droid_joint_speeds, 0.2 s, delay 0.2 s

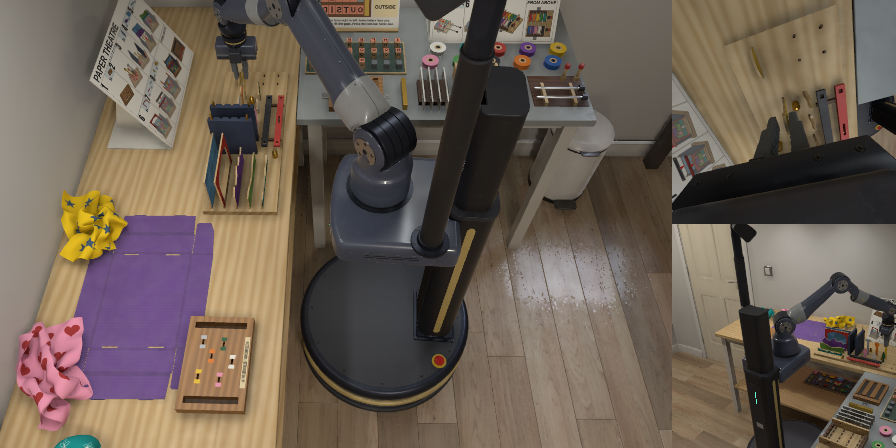R joints 45 63 54 0 62 -139, 480 -422 117, 0 0 -100, -100 -6 0, 17. Torso joints 579. Base. Camera 104 876 1293, 4 -56 -83, -100 -7 0

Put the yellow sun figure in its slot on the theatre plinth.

[0.00, 0.00, 0.00, 0.00, 0.00, 0.00, 1.00, 0.000, 0.000, 0.000, 0.00]
